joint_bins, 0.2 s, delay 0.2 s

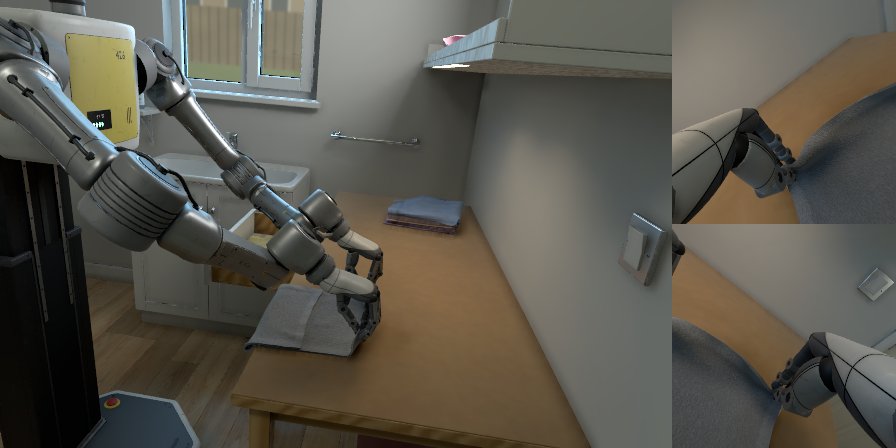R joints 59 37 -96 87 5 -54 105, 715 -99 858, 22 1 -98, 98 5 22, 0, tips 17 40 133, 25 50 134, 4 49 134, -12 51 131. L joints 32 23 -50 84 -1 -62 64, 707 129 841, 15 0 -99, -99 -4 -15, 0, tips 16 -33 133, 24 -49 134, 3 -49 134, -12 -50 131. Torso joints 834. Base. Camera 735 -911 1363, -11 94 -33, 99 14 8

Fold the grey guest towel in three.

122 130 130 134 108 120 135 0 128 128 128 128 128 128 128 128 128 128 128 128 119 129 129 136 104 132 138 0 128 128 128 128 128 128 128 128 128 128 128 128 128 128 128 128
